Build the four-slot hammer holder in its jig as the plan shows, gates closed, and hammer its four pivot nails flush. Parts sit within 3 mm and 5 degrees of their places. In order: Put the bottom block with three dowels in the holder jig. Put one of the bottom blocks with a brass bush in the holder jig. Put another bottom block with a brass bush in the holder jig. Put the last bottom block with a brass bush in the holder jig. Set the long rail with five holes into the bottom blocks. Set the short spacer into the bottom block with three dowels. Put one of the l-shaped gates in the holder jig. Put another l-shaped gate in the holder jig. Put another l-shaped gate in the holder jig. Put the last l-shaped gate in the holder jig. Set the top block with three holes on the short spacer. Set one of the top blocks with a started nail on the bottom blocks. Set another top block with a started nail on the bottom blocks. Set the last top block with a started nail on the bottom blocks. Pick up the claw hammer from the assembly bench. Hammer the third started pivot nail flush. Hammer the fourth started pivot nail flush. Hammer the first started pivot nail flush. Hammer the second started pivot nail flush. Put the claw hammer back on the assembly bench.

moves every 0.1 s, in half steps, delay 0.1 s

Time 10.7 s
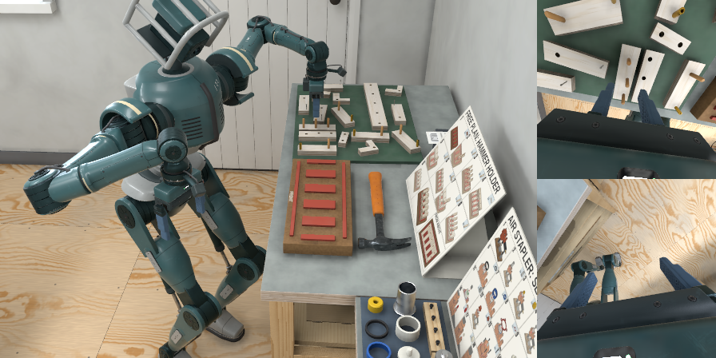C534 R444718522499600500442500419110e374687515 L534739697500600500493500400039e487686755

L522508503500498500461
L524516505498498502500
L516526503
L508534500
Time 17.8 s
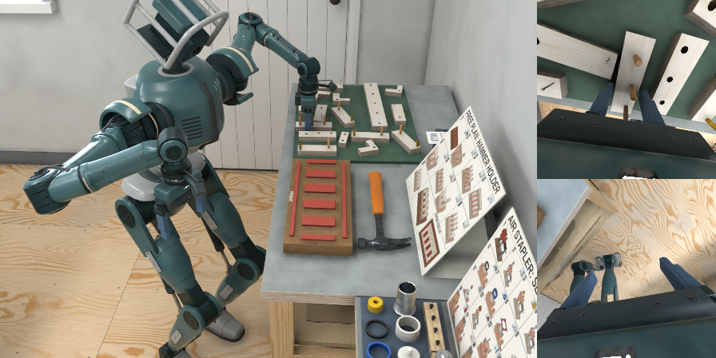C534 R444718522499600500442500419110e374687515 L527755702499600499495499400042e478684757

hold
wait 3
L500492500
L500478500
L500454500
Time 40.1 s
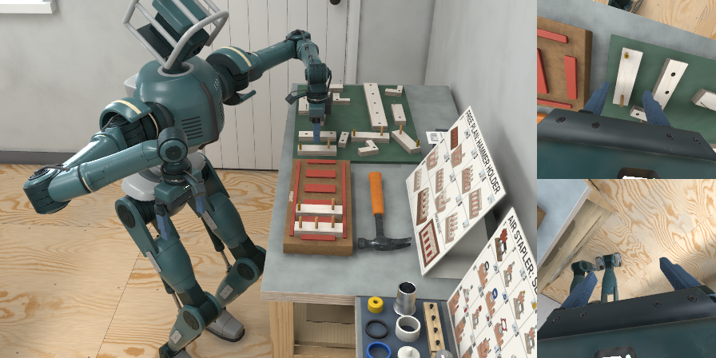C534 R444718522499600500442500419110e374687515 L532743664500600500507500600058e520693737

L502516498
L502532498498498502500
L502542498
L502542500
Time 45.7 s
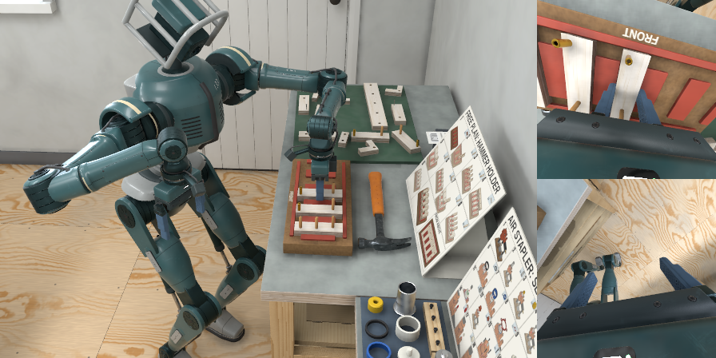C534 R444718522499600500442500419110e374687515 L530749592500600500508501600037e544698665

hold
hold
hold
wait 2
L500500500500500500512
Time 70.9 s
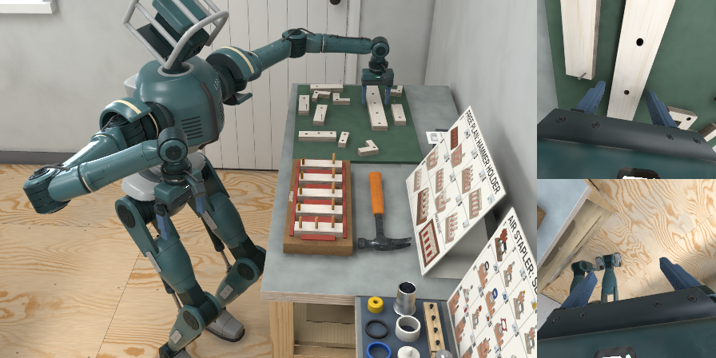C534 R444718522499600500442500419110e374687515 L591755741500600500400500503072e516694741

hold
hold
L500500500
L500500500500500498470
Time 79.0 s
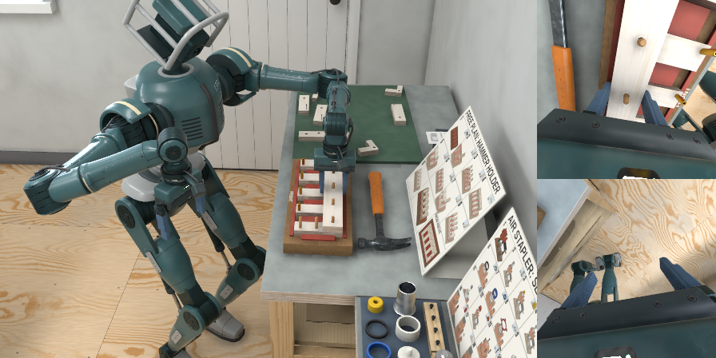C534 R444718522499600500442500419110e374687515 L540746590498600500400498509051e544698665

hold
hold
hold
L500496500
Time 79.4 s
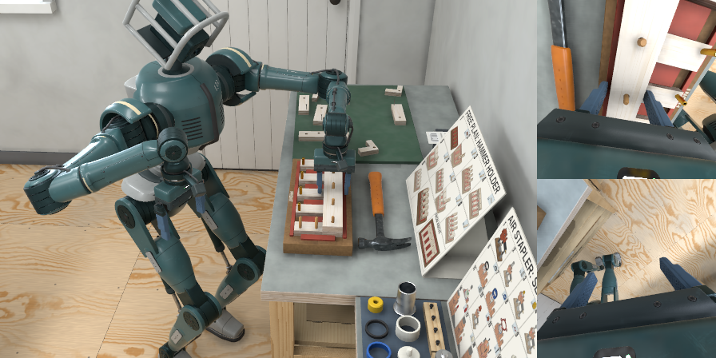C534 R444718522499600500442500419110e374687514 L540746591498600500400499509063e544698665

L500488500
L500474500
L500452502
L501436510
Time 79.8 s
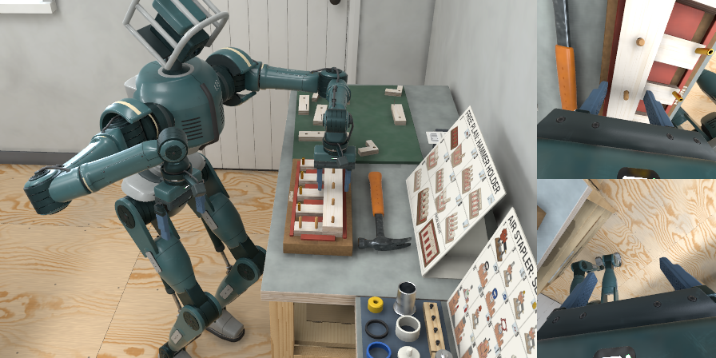C534 R444718522499600500442500419110e374687514 L540741591498600499400498509063e544696665

L506432540500502500500
L512444573502504500500
L518462599500506500500
L518480609500508500482e502494602
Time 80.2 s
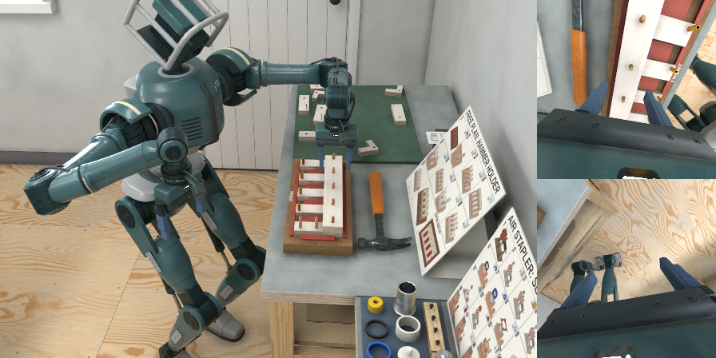C534 R444718522499600500442500419110e374687515 L541730601499600500401499511063e545692671

L518492613502508500500e494496609
L518496611502508500500
L518500611502508500500
L518500613502506500500
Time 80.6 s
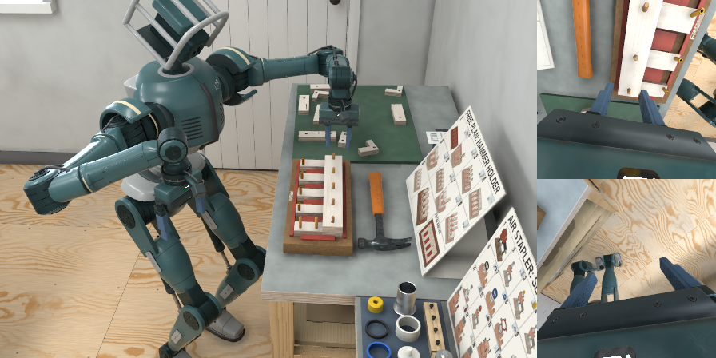C534 R444718522499600500442500419110e374687515 L545728624499600499401499517045e544692694

L518502615502506500500
L518502613502506500500
L518506613502508500500
L518512611502508500500
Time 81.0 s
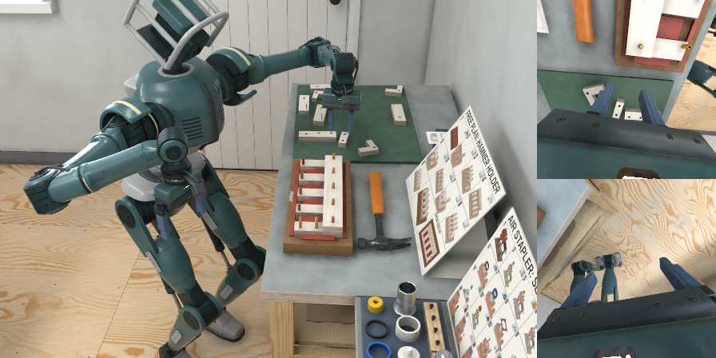C534 R444718522499600500442500419110e374687515 L550728652499600500403500522045e534693721

L516524607502506500500
L515536597500506500500
L512552571
L506556544502502500500
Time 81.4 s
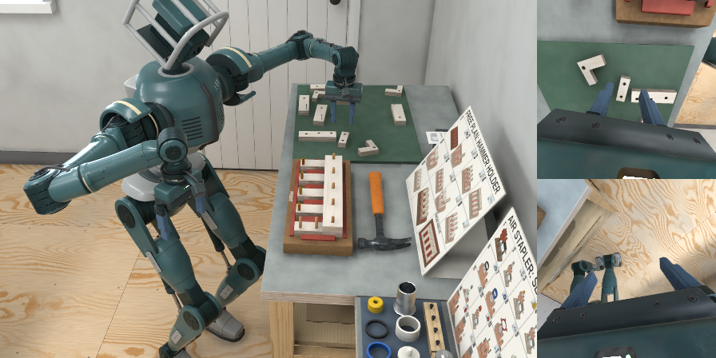C534 R444718522499600500442500419110e374687515 L553734670500600499403500526045e523694735

L503546520502502500500
L502530506
L502514500
hold
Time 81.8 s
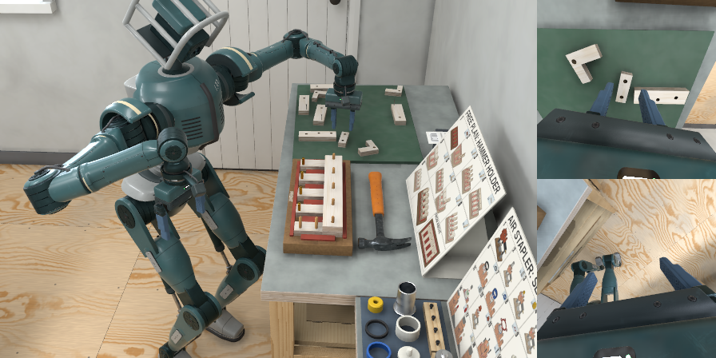C534 R444718522499600500442500419110e374687515 L554743674500600500404499527045e518694739

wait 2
L500508498
L500518496
L500534494498498500500
L500544494
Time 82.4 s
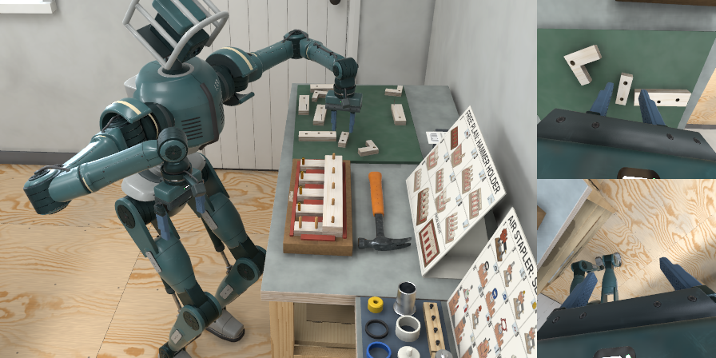C534 R444718522499600500442500419110e374687515 L554745674500600500404499527045e519694739

L500548498
L500544498
L500534500
L500524500
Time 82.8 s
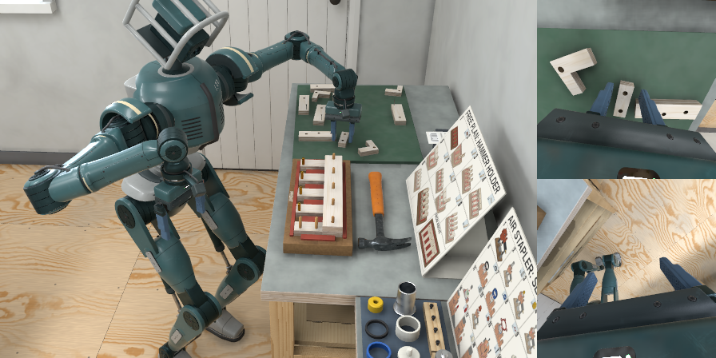C534 R444718522499600500442500419110e374687515 L554754673500600499403500526045e519695739

hold
hold
L500500500
L500500500500500500470
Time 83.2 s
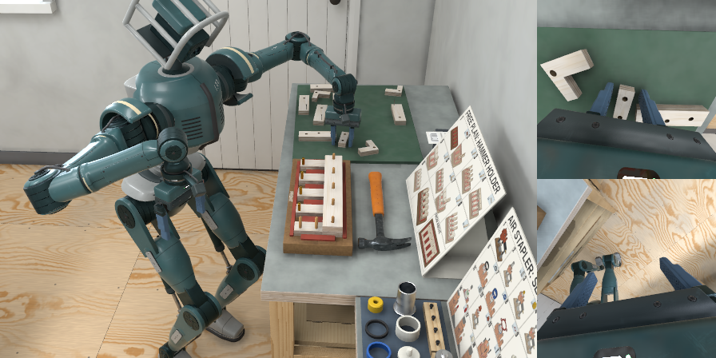C534 R444718522499600500442500419110e374687515 L554757673500600499403500526045e519695739

hold
hold
hold
hold
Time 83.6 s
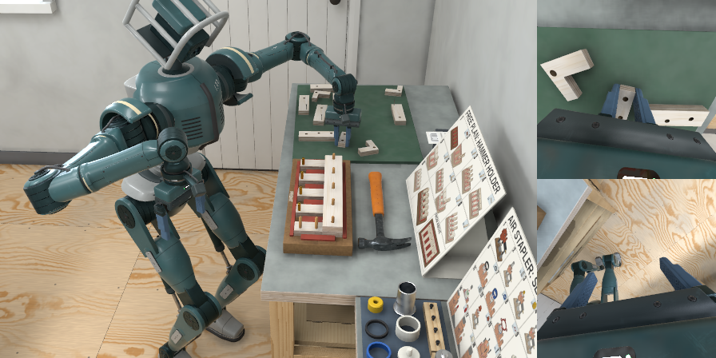C534 R444718522499600500442500419110e374687515 L554757673500600499403500526025e519695739

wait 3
L500490500
L500476500
L500454500
L500434500
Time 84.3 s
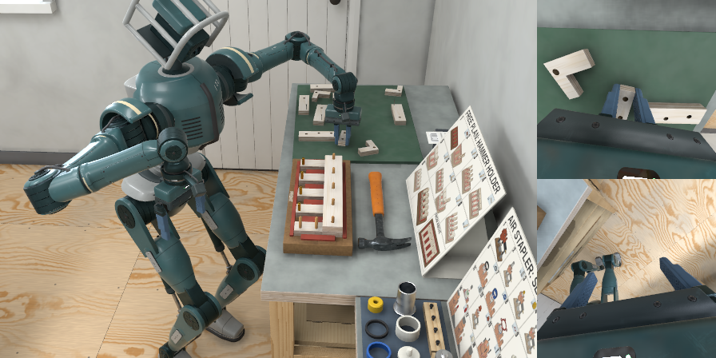C534 R444718522499600500442500419110e374687515 L554755673500600499403500526024e519695739

L498412494500502500500
L493404482500506500500
L485412453500516500500
Re500500502 L476434425502524502500e555492445
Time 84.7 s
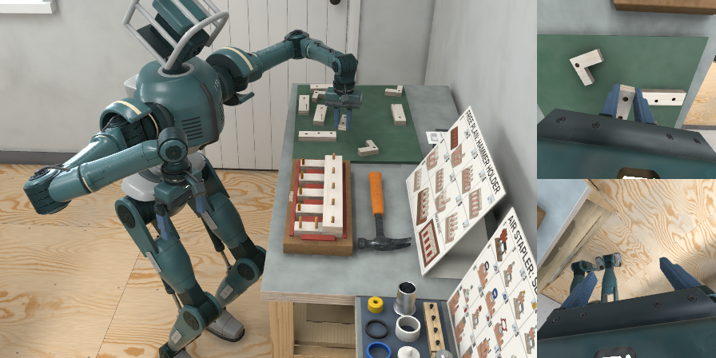C534 R444718522499600500442500419110e374687515 L553738671500600499404500528024e520694738

L469458406502530500500
L466474396500534500500
L464488392498536500500
L466496392498536500500
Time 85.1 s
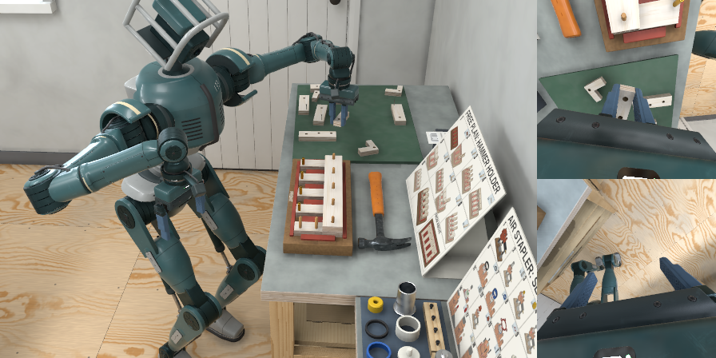C534 R444718522499600500442500419110e374687515 L547727653500600500412500547024e532692723

L466500392500536500500
L464500392500536500500
L464500392498536500500e530486394
Re500502500 L464500394498536500500e520474399
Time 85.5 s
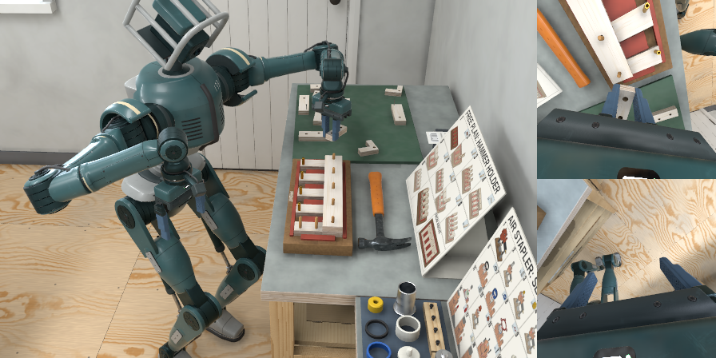C534 R444718522499600500442500419110e374687515 L539727630500600500428500569024e542692702

L464500392500536500500e512474393
L466500394500536500500
L466498392498536500500
L464500394498536500500
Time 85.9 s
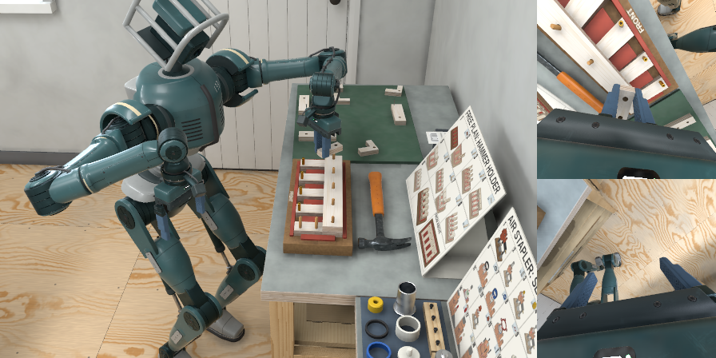C534 R444718522499600500442500419110e375688514 L532727607499600500448499586024e545688679

L464500392498536498500
L464502392500536498500
L466502394500536500500
L466504394498536500500e458492400
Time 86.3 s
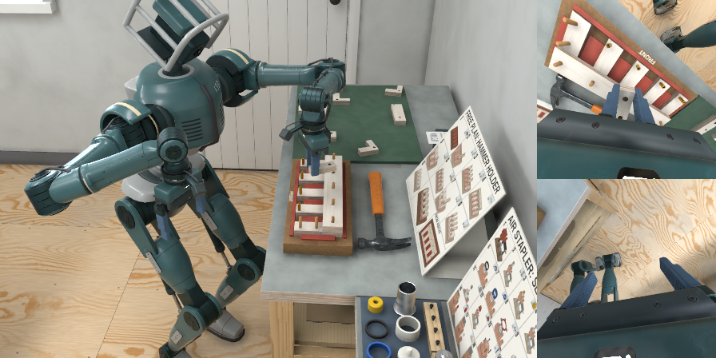C534 R444718522499600500442500419110e375688514 L524727585500600500473500596024e541687655

L466510394498536500500e451492405
L466516400498534500500
L473528415498528500500
L480534435500522498500
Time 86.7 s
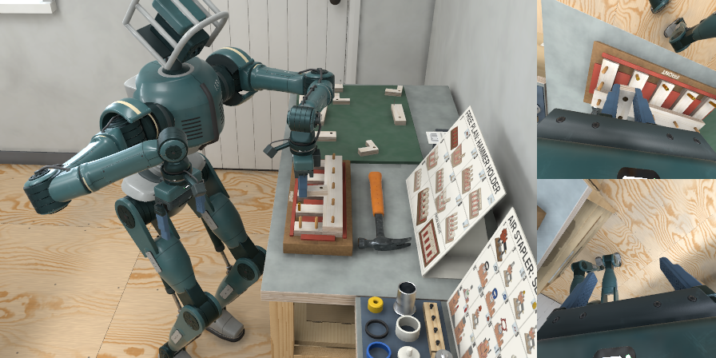C534 R444718522499600500442500419110e374687515 L516728562499600500499500600024e530686635

L490532463500514500500
L497524482498506500500
L502516496
hold
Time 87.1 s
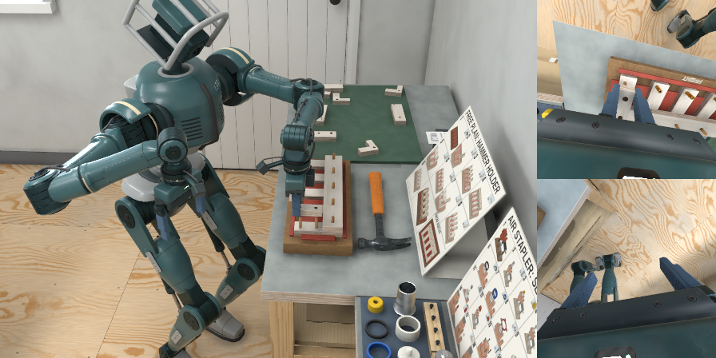C534 R444718522499600500442500419110e374687515 L513735553500600500510500599024e524689627

hold
hold
hold
L502502500498498500500
L504504498
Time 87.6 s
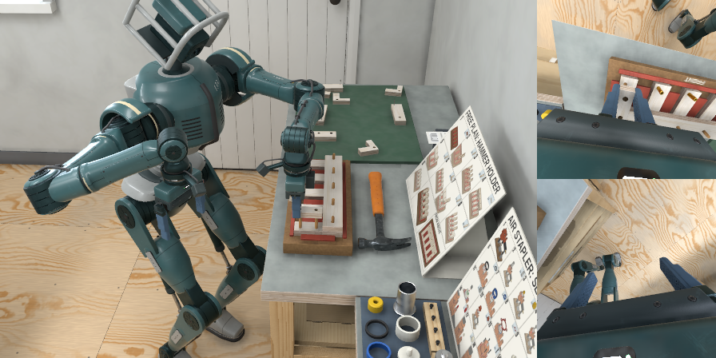C534 R444718522499600500442500419110e374687515 L513736553500600499509501600024e524689627

L502508500500498500500
L500512500
L498512500
L498512500
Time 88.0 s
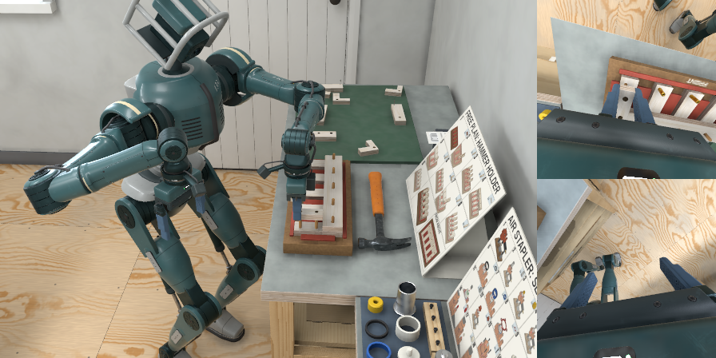C534 R444718522499600500442500419110e374687515 L514737553500600499509501600024e524690627

L498512500
L496512500
L496510500
L496510500
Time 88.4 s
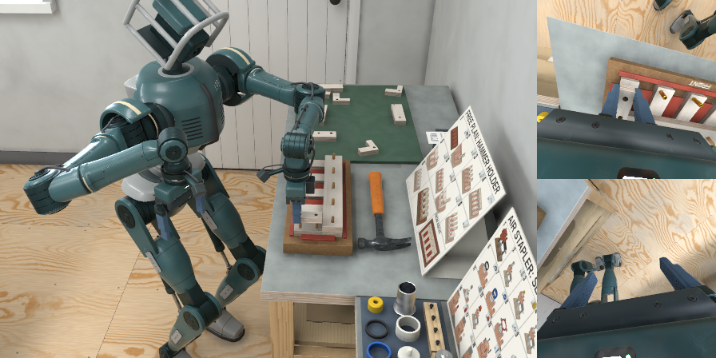C534 R444718522499600500442500419110e374687515 L513740553500600499508501600024e524692627

L496512498
L498512498
L498512500
L498512500
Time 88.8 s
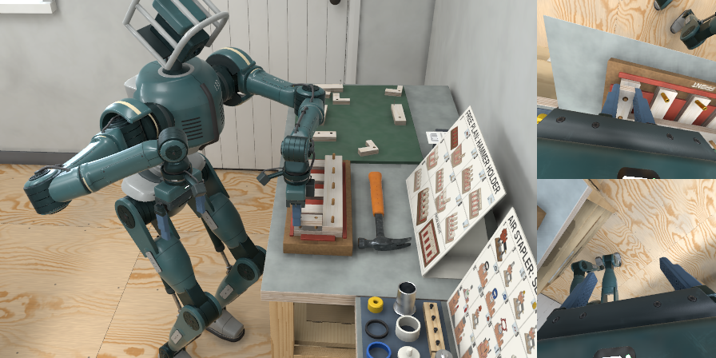C534 R444718522499600500442500419110e374687515 L513742553500600499508501600024e524693627

L498514500
L500512500
L500512500
L502512500
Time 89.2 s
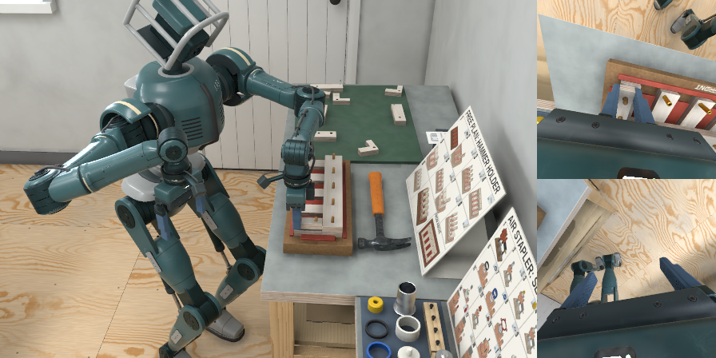C534 R444718522499600500442500419110e374687515 L513745553500600499509501600024e524694627

L502512500
L502510500
L500512500
L500518500
L500500500
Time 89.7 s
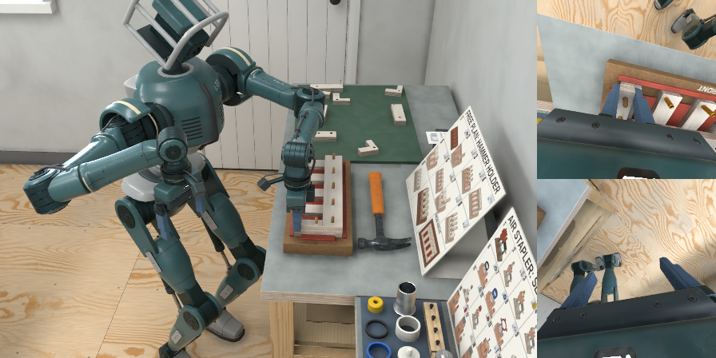C534 R444718522499600500442500419110e374687515 L513746553500600499509501600024e524695627

hold
hold
hold
hold
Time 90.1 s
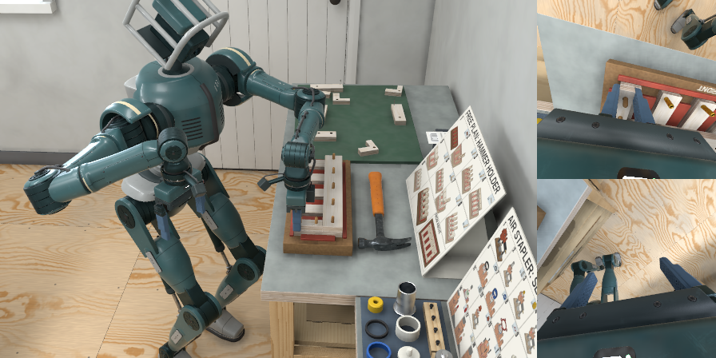C534 R444718522499600500442500419110e374687515 L513746553500600499509501600024e524695627

hold
L502502500500500500512
hold
hold
hold
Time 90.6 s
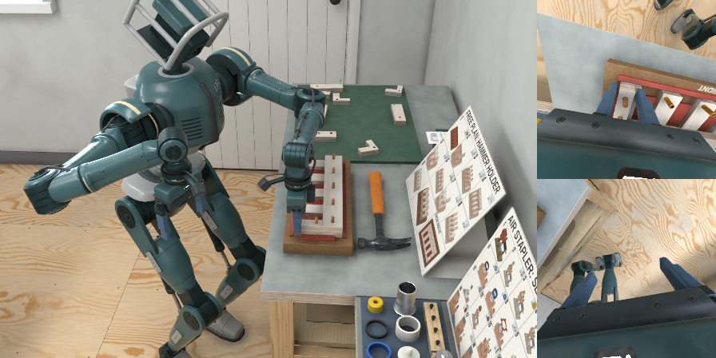C534 R444718522499600500442500419110e374687515 L514746553500600499509501600036e524695627

L498496500
L498488500
L500474500
L500452500
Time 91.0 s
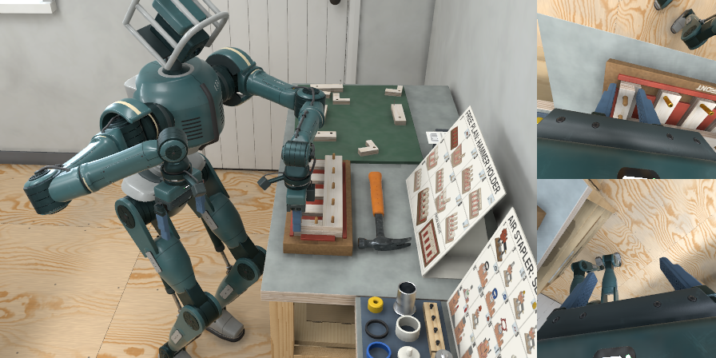C534 R444718522499600500442500419110e374687515 L514745553500600499509501600036e524695627

L502436508500498500500
L508432538500490500500
L518442571500484500500
L523460595500478500500e557480581
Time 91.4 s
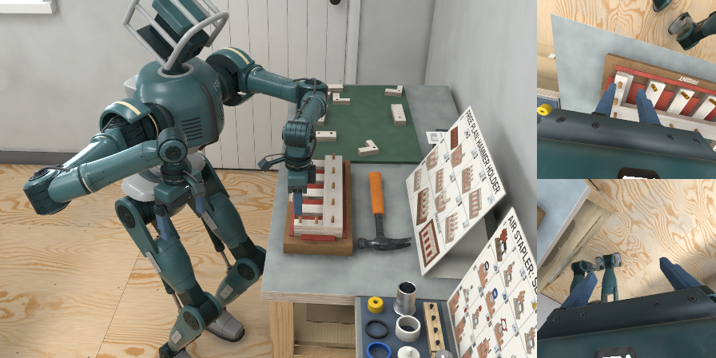C534 R444718522499600500442500419110e374687515 L515731560500600499503501600036e529689633

L526478605500476500540
L526492611500474500540
L526496611500474500540e544502602
L526500613502474500532e534482608
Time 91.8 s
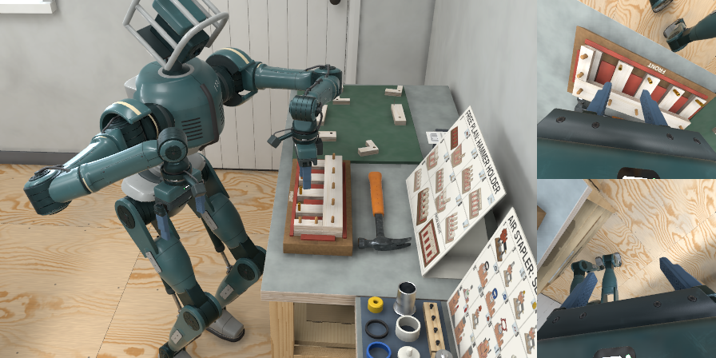C534 R444718522499600500442500419110e374687515 L521727583501600498484502599060e541688654

L526502613502474502500e526484613
L526502611502474502500e518498609
L526502613502474502500e510504612
L526502613502476500500
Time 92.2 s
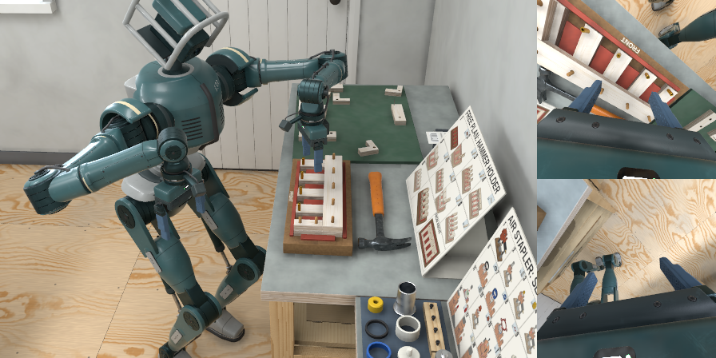C534 R444718522499600500442500419110e374687515 L526727603500600499468502595083e544686672

L526502613502476500500
L526502611500474502500
L526502611500474502500
L524502613502474500500
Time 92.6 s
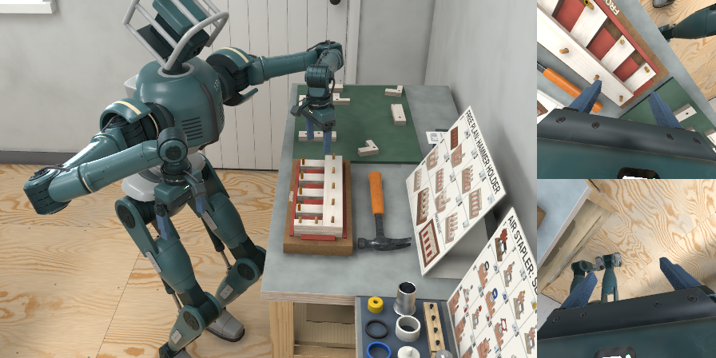C534 R444718522499600500442500419110e374687515 L531727626500600498452502588083e544688696

L524500613502474500500
L526500613502474500500
L526500613502476502500
L524500611502476502500
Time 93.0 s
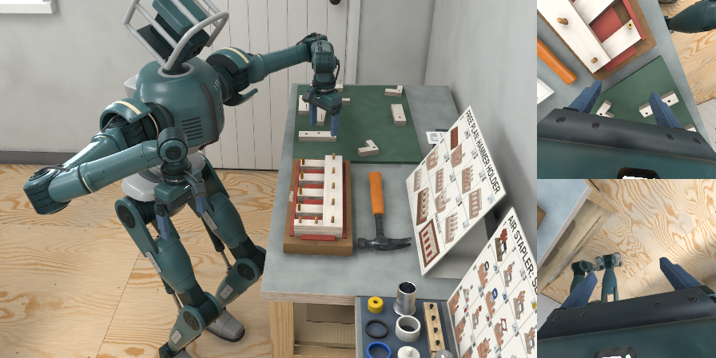C534 R444718522499600500442500419110e374687515 L537728650500600499436501577083e534690720

L524502611502474500500
L524502611502474500500
L524500611500474500500
L524498611500474500500
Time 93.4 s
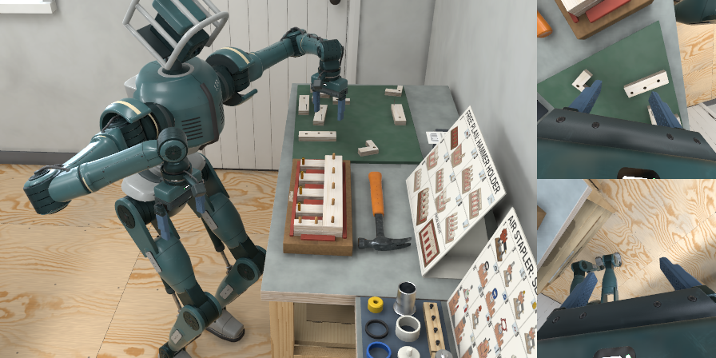C534 R444718522499600500442500419110e374687515 L542728673500600499423501564083e518692739

L524500611502474500500
L526500609502476500500e434508538
L526500611502476500500e440508531
L524500609500476502500e443502521
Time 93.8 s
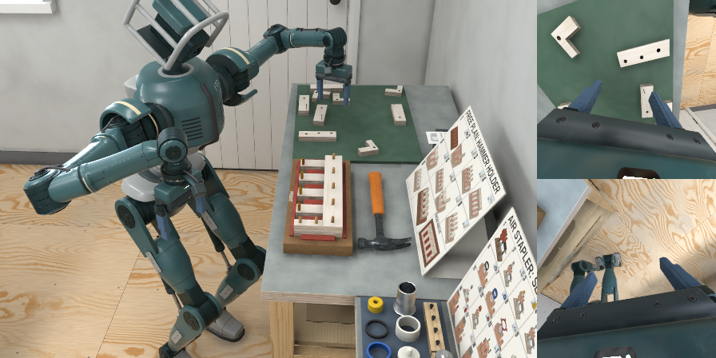C534 R444718522499600500442500419110e374687515 L548728697500600499413501549083e502693750

Re500498500 L524502609500474500500e445480519
L524502609502474500500e451470515
L524502609502474500500e461474510
L524506609500476500500e476488505
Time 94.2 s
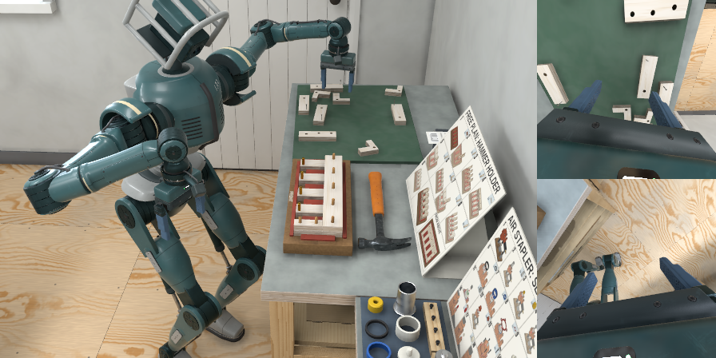C534 R444718522499600500442500419110e374687515 L553728720500600499405500531083e490691754

L526514607500476500500
L524528603502476500500
L521540591502478500500
L518554567502484498500
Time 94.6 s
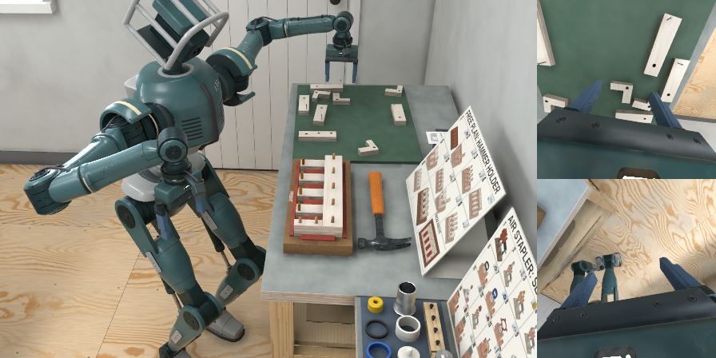C534 R444718522499600500442500419110e374687514 L558732742500600499401500514083e486689755

L512558539502492498500
L505548516500496500500
L502530504
L500514500
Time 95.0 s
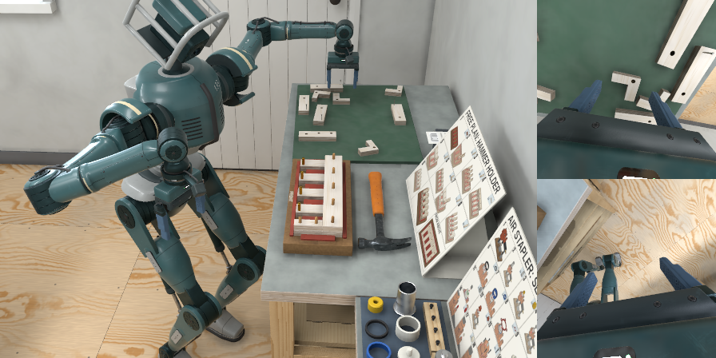C534 R444718522499600500442500419110e374687514 L560743750500600499400500508083e486689755

hold
hold
hold
L502508498
L502518498
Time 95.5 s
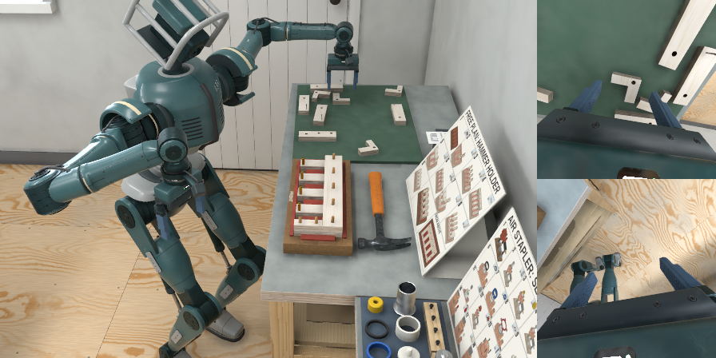C534 R444718522499600500442500419110e374687514 L560744750500600499400500508083e486689755

L502532498
L500542500500498498500
L500546500e502508500
Re500498500 L500542500500500500500e502512500
